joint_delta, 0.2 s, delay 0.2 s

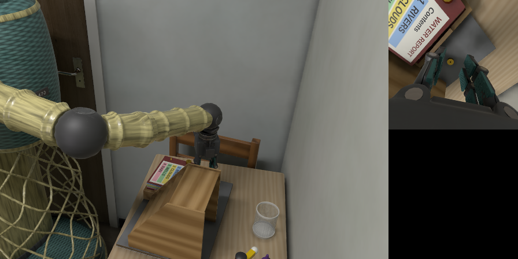R joints 90 3 72 84 92 72 -49, 707 229 131, 0 0 -100, 77 63 0, 39. Torso joints 726. Camera 1123 -711 974, -37 75 -55, 88 47 5

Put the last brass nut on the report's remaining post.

R496497456444522460060500 T502
